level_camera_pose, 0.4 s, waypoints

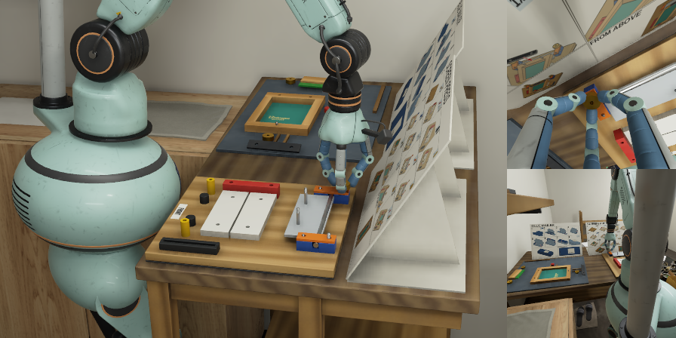R 147 703 1435, 0 100 0, -95 0 -30, 20, tips 0 -18 146, 16 9 147, -15 10 146. Base. Camera 766, -1 42 91, 100 3 0
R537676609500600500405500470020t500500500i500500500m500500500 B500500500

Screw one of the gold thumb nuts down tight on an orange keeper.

R537676609500600499402500522005t500512495i484489491m513491492
